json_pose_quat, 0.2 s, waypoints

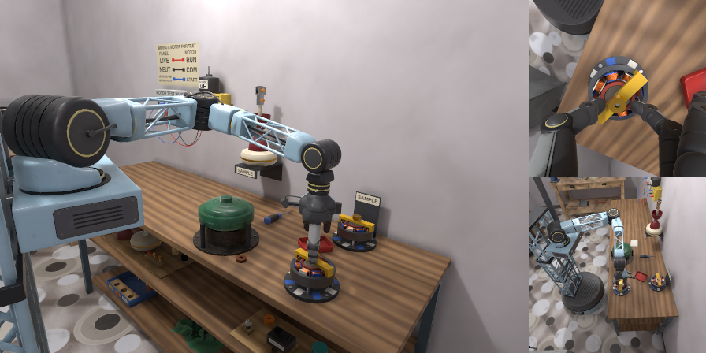R 623 -166 117, 0 -1 -100, 75 66 -1, 41, tips 0 -33 176, 30 123 159, 0 31 178, -30 124 157. Base. Camera 13 -741 583, 57 77 -29, 81 -59 3
{"arm": {"position": [0.623, -0.166, 0.117], "rotation": [0.001, 0.413, 0.911, -0.005], "gripper": 0.041, "thumb": [0.000, -0.033, 0.176], "index": [0.030, 0.123, 0.159], "middle": [0.000, 0.031, 0.178], "ring": [-0.030, 0.124, 0.157]}, "base": [0.000, 0.000, 0.000]}

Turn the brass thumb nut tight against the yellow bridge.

{"arm": {"position": [0.623, -0.167, 0.117], "rotation": [0.002, 0.232, 0.973, -0.005], "gripper": 0.042, "thumb": [0.000, -0.033, 0.175], "index": [0.030, 0.126, 0.156], "ring": [-0.030, 0.124, 0.158]}}
